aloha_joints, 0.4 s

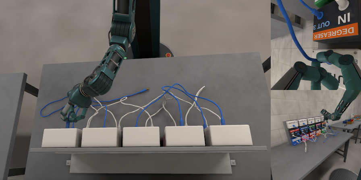R joints 15 31 79 -48 -93 -25, 619 -293 1050, 63 -60 -50, 78 48 40, 16, tips 0 29 106, 9 5 149, -9 5 149. Torso joints 775. Base. Camera 769 67 1799, -33 -10 -94, 1 99 -11
[0.262, 0.547, 1.378, -0.846, -1.626, -0.443, 0.11, 0.000, 0.029, 0.106, 0.009, 0.005, 0.149, -0.009, 0.005, 0.149, 0.775, 0.000, 0.000, 0.000]

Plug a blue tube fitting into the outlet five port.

[0.261, 0.547, 1.379, -0.846, -1.627, -0.444, 0.15, 0.000, 0.029, 0.106, -0.013, -0.008, 0.131, 0.013, -0.008, 0.131, 0.775, 0.000, 0.000, 0.000]
